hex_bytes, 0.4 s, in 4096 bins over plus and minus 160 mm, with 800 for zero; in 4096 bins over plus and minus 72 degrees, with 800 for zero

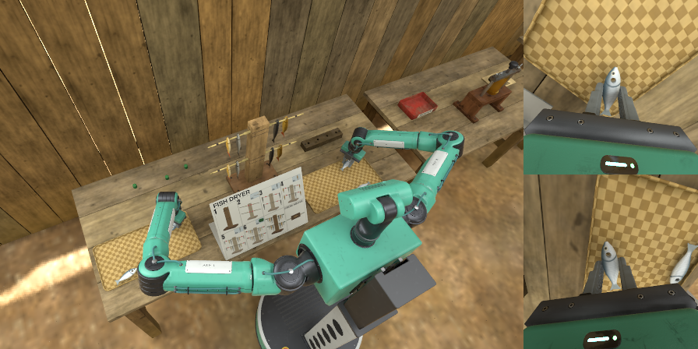R 549 1436 1027, 0 100 0, 77 0 -63, 26. L -274 1437 659, 1 100 0, -89 1 46, 26. Base. Camera 1481, 6 84 54, 100 -8 0

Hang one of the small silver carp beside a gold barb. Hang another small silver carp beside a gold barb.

76B7576268846E87BEC9D7477CC60A8A16F88BFCA0800800800
